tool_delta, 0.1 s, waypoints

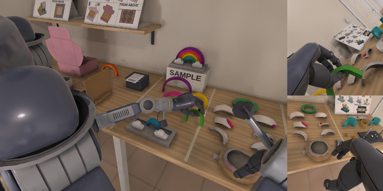R 249 364 243, -15 93 34, 92 0 40, 58, tips 15 10 124, 24 84 126, 6 83 125, -10 40 66, -21 39 60. L 237 465 577, 72 67 18, -68 73 0, 3, tips 18 -37 124, 25 -57 126, 3 -53 123, -10 -43 56, -22 -41 51. Base. Camera 576, 0 55 84, 100 1 0

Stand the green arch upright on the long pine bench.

R500500500500500500499t500500500i500500500r500500500l500500499 L527500496521474504497t501470486i496516493m502511494r500500500l501501501 B500500500
